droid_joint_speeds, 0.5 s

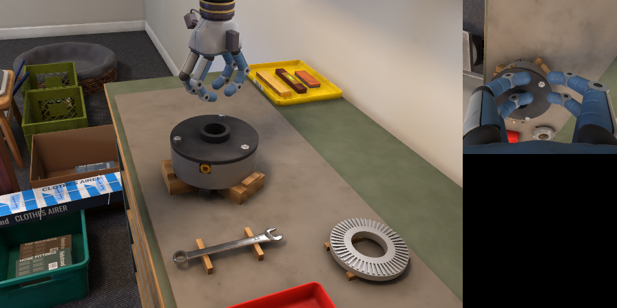R joints -28 30 83 0 67 8, 847 287 142, -1 0 -100, 94 34 0, 22, tips 18 -20 131, 18 18 131, -18 18 131, -18 -19 131. Torso joints 293. Base. Camera 617 -377 483, 31 77 -56, 94 -35 4

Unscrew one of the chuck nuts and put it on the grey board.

[0.01, 0.01, 0.00, 0.00, -0.01, 0.42, 0.83, 0.000, 0.000, 0.000, 0.000, 0.000, 0.000, 0.000, 0.000, 0.000, 0.000, 0.000, 0.000, 0.000, 0.000, 0.000, 0.000]
